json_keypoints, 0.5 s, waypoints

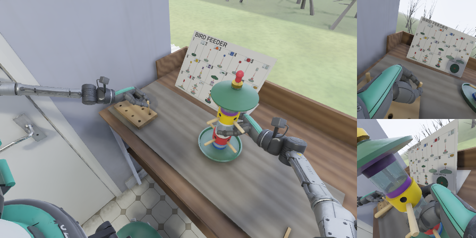R 582 -2 1073, -45 80 -39, 87 49 1, 46, tips 16 14 124, 23 73 125, 6 76 125, -10 43 58, -22 41 52. L 492 320 1033, 36 -74 -58, -90 -44 0, 0, tips 19 -42 123, 19 -63 126, 6 -43 74, -10 -40 66, -21 -39 60. Base. Camera 200 -159 1538, 48 47 -74, 69 -73 -1
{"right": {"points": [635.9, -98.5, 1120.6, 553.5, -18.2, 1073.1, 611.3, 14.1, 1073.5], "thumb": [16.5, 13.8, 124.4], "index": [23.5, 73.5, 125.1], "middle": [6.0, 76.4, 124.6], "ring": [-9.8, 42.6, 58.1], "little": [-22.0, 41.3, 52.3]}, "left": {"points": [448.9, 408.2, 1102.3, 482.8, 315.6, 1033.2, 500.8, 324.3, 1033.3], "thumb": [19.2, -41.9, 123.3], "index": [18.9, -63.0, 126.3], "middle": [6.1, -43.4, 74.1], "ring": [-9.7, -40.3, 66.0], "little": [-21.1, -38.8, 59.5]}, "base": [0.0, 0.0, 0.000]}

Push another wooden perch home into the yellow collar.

{"right": {"points": [636.2, -97.8, 1120.3, 559.3, -14.4, 1073.2, 604.8, 11.0, 1072.7], "thumb": [14.8, 23.3, 123.7], "index": [23.4, 73.1, 125.0], "middle": [6.3, 74.5, 123.6], "ring": [-9.8, 42.2, 58.3], "little": [-21.4, 41.3, 51.5]}, "left": {"points": [447.2, 405.0, 1099.8, 482.6, 312.7, 1031.0, 500.9, 321.6, 1031.5], "thumb": [19.8, -46.3, 121.8], "index": [18.1, -60.0, 125.1], "middle": [5.8, -43.3, 73.6], "little": [-20.8, -38.7, 59.6]}, "base": [0.1, 0.1, 0.001]}
